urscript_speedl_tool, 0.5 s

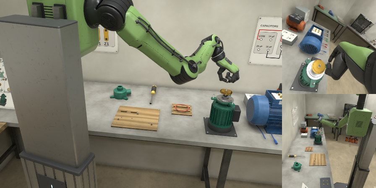R 435 504 1106, 3 100 5, 92 -1 -38, 0, tips 17 35 106, 19 55 107, 6 45 63, -10 43 56. Base. Camera 767, 1 46 89, 100 -2 0

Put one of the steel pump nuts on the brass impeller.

speedl(in_tool([0.009, 0.011, 0.053, 0.03, -0.09, -0.21]), a=5)
rq_move(255)
set_thumb([0.000, 0.000, 0.000])
set_index([0.000, 0.000, 0.000])
set_middle([0.000, 0.000, 0.000])
set_ring([0.000, 0.000, 0.000])
set_base([0.000, 0.000, 0.000])
